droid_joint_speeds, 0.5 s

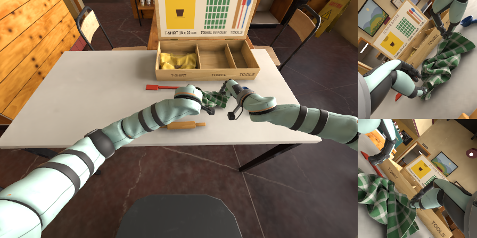R joints 56 69 -62 115 7 -45 98, 589 -188 851, 52 18 -83, 79 28 55, 0, tips 13 33 106, 16 40 105, 4 39 106. L joints 60 13 -49 99 39 -111 97, 547 -48 841, 22 -1 -98, -97 8 -22, 24, tips 13 -21 104, 18 -58 105, 3 -57 105. Torso joints 179. Base. Head 0 46. Camera 179 -2 1281, 53 0 -85, 0 -100 0

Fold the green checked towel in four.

[-0.02, 0.07, 0.03, -0.04, -0.09, 0.16, 0.01, 1.00, 0.000, 0.000, 0.000, 0.000, 0.000, 0.000, 0.000, 0.000, 0.000, 0.02, -0.05, -0.06, -0.11, -0.12, 0.07, 0.06, 0.70, 0.000, 0.000, 0.000, 0.000, 0.000, 0.000, 0.000, 0.000, 0.000, -0.002, 0.000, 0.000, 0.000, 0.00, 0.00]
